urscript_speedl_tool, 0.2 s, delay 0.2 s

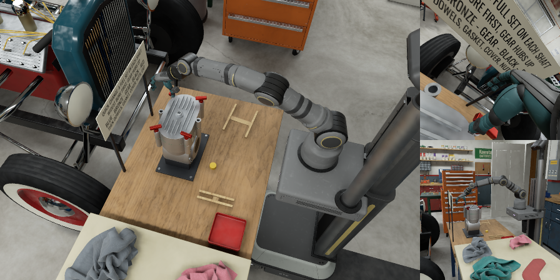R -180 1016 926, -6 100 3, -90 -7 44, 73, tips 11 -7 103, 20 78 105, 6 79 105. Base. Camera 2028, 1 83 56, 100 -1 0

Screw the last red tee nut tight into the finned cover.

speedl(in_tool([-0.051, 0.024, 0.006, 0.00, 0.00, 0.00]), a=5)
rq_move(47)
set_thumb([-0.002, 0.012, 0.002])
set_index([0.000, 0.000, 0.000])
set_middle([0.000, 0.000, 0.000])
set_base([0.000, 0.000, 0.00])
